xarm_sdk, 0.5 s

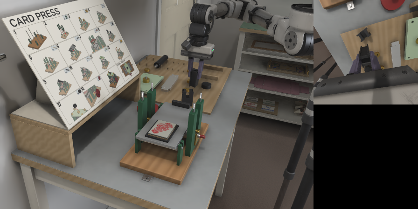R 585 79 117, 0 0 -100, 100 -4 0, 25. Base. Camera 357 1095 550, 30 -82 -48, -93 -37 4
arm.set_servo_cartesian([584.9, 78.7, 117.2, 179.9, 0.0, 87.6])
arm.set_gripper_position(192)
base.move(0.0, 0.0, 0.0)

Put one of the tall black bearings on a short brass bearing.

arm.set_servo_cartesian([575.5, 170.3, 182.0, 180.1, 0.2, 87.9])
arm.set_gripper_position(86)
base.move(-0.1, -0.1, 0.0)
